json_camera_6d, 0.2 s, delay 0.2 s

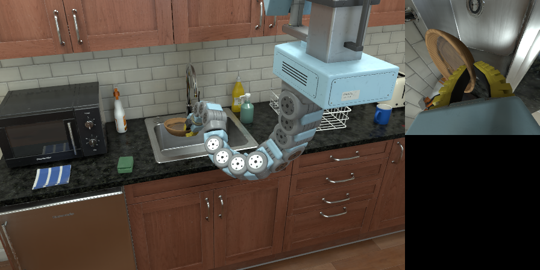R -75 -12 1751, -37 45 81, 35 88 -33, 5. Base. Camera 922, -2 -88 -48
{"arm": {"position": [-0.075, -0.012, 1.751], "rotation": [0.861, -0.157, 0.484, 0.345, 0.878, -0.331], "gripper": 0.005}, "base": [0.000, 0.000, 0.000]}

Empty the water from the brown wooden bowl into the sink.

{"arm": {"position": [-0.074, -0.020, 1.746], "rotation": [0.925, 0.113, 0.362, 0.070, 0.887, -0.457], "gripper": 0.000}, "base": [0.000, 0.000, 0.000]}
